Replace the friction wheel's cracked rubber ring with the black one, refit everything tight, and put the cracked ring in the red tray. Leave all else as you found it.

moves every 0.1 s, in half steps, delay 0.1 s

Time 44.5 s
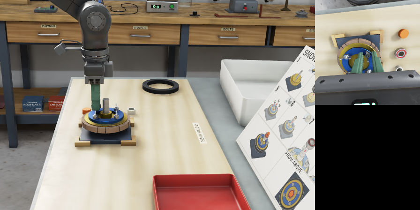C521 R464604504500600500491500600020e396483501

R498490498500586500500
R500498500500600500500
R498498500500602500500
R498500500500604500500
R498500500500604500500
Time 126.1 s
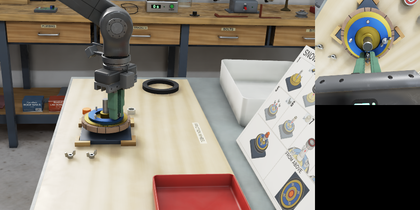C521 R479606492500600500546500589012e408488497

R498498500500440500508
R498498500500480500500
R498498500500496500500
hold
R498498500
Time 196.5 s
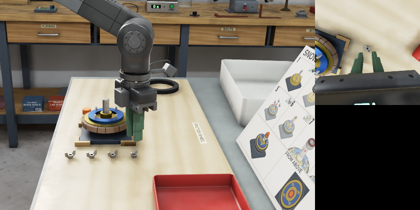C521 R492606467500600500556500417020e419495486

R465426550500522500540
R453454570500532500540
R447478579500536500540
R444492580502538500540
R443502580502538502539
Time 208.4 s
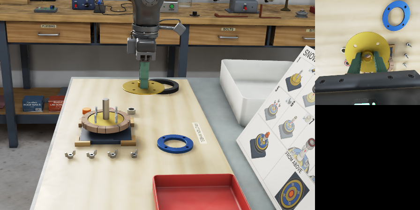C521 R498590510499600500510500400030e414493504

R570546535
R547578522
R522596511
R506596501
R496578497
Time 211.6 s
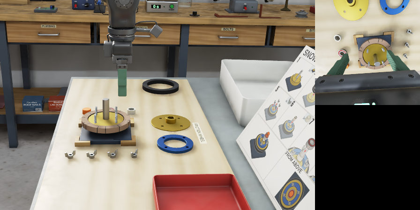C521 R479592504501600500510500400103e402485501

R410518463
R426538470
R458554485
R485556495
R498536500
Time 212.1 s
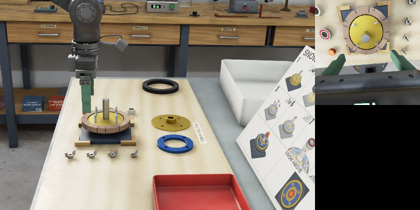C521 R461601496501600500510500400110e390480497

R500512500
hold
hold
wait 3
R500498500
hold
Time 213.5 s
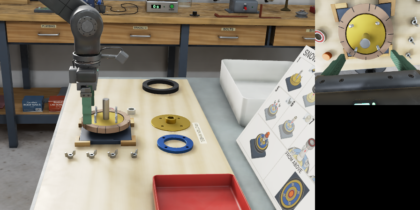C521 R461608497500600500510500400110e397483498

R498520500
R498508500
hold
hold
R498498500500500500497
hold
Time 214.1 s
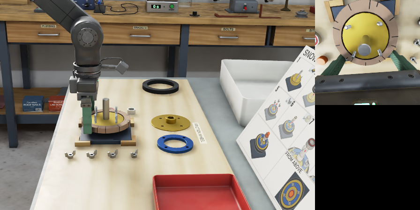C521 R461613497500600500510500400110e400485499

hold
hold
R498500500500500500497
hold
R498500500500500500497
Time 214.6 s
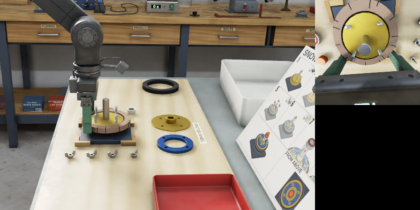C521 R461613497500600500510500400104e400485499

hold
R500498500500500500497
hold
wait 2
R500490500
R500482500
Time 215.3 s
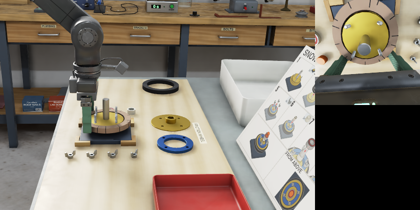C521 R461613496499600500510500400101e401485499

R502476500
R504478501
R510486500
R512494500500500500511
hold
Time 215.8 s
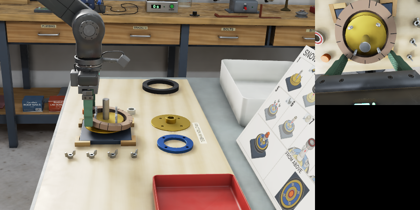C521 R462609497499600500510500400099e398483498

hold
hold
hold
R498500500
hold
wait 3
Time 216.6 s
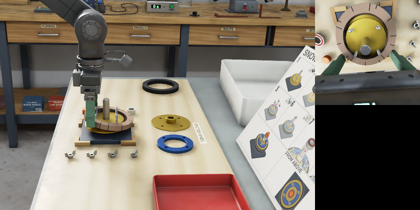C521 R463609497499600500510500400110e399484498

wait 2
R496486499
R496472499
R498468500
R498468500500498498460
R488458500500484500460
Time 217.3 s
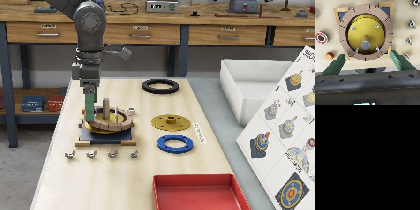C521 R463604497500600500510500401110e396482498

R478446497500468500460
R480454498500444500500
R488472498500422500500
R498488500500410500460
R500496500500404500460
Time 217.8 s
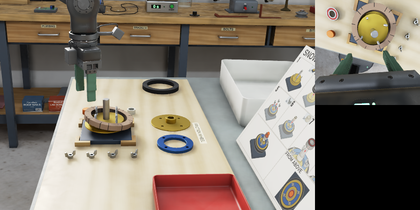C521 R459594496500600500556500417070e386479496

R502500500500402500460
R502500500500404500460
R500500500500404500460
R500500500500410500477
R500500500500444500500
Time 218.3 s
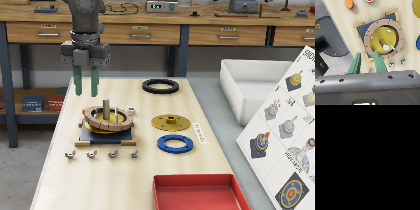C521 R460594496500600500600500494030e386479496

hold
hold
hold
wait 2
R498516500
R498534500500500498500
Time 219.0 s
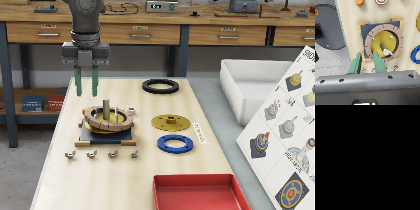C521 R460594496499600500600501510028e387479496

R498544500
R498542500
R498542500
R500536500
R498524500
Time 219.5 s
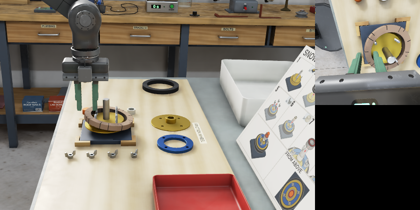C521 R460605496500600500600500510028e393481497

R498510500
hold
hold
R498498500500500500472
hold
hold
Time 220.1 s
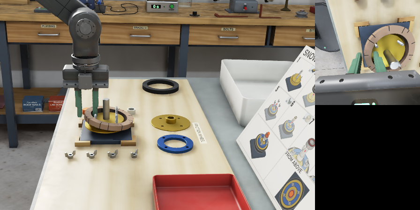C521 R460608496500600500600500510028e396483498

hold
hold
hold
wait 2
R498480500
R498460500
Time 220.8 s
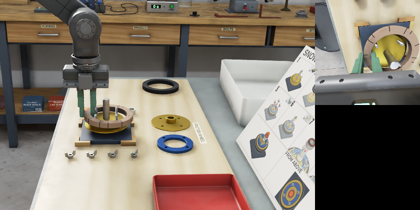C521 R460608496500600500600500510017e396483498

R498452500
R498452500
R500454500
R501456496
R511458484500504500500
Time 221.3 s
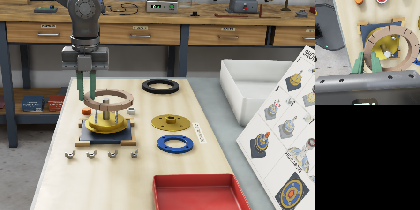C521 R460597496500600500600500510017e388479496

R525464466500510500500
R542480443500518500500
R554492425498522500500
R562498417498524500500
R562500417500524500500
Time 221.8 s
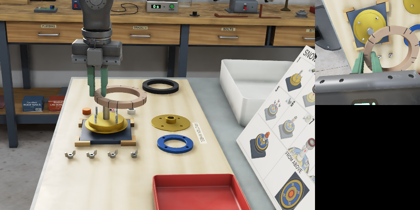C521 R471589483500600500600500496016e392480492

R562500417500526498500
R562498419498526498500
R562498419498524500500
R560498418498524500500
R560498418498526498500
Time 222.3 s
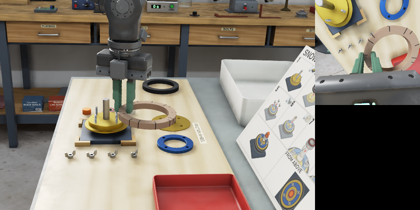C521 R488590460499600500596501472016e408488484

R560498418498526498500
R562498419500524500500
R562500419500524500500
R561502421498524498500
R559510422498524498500
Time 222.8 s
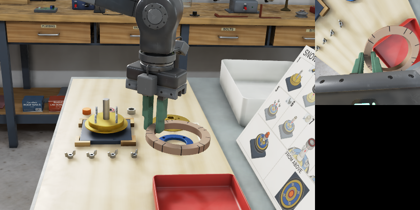C521 R505590437499600500587501450016e424500473

R551532431498522498500
R542558445500518498500
R525564470500510498500
R509558488498504500500
R500532500
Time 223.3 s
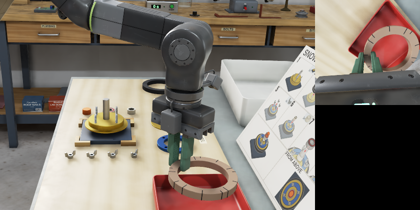C521 R517603423500600501578501437016e437516464

hold
hold
hold
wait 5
R498512502
R498530502500500498500
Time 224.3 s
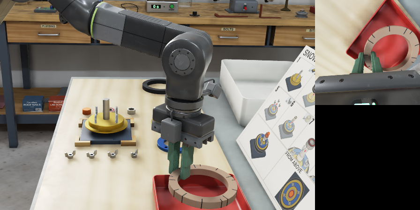C521 R517605423500600500578500437017e438518463

R498538502
R498536502
R497534504
R499530504
R500520502
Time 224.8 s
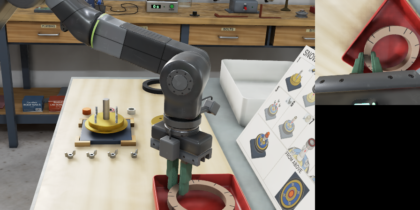C521 R517615423500600500578500437016e440521463

R498510500
hold
hold
hold
R497500504502500502511
hold
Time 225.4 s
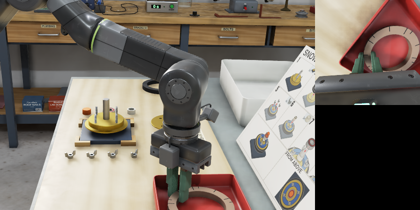C521 R517618423501600500578499437016e441522463

hold
hold
hold
hold
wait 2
R498488502
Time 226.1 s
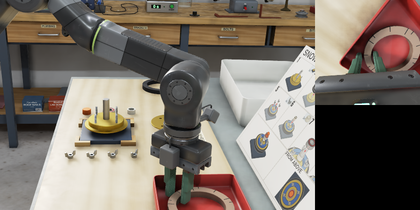C521 R517619423500600500578500437027e441523462

R498478502
R498474500
R497474504498500500505
R496464520498496500500
R493456543500492500500
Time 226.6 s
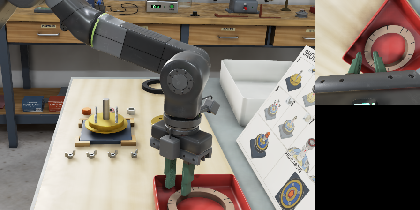C521 R517614423500600500578500437027e440521463

R489468573500484500500
R484490597500478500500
R484498607500476500500
R484498607500476500500
R482498607500476500500
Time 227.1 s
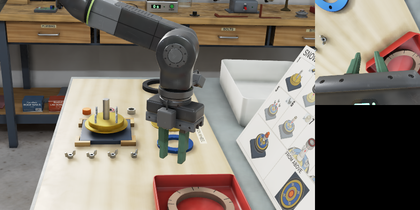C521 R514608443500600500587500450032e435511474

R482498607500476500500
R484498607502476500500
R484498607502476500500
R484498607500476500500
R482498607500474500500
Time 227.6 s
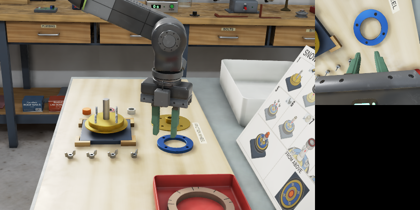C521 R510608472500600500596500472032e430504488

R482498607500474500500
R484498607502476500500
R484500607502476500500
R484498605500476500500
R482498605500476500500
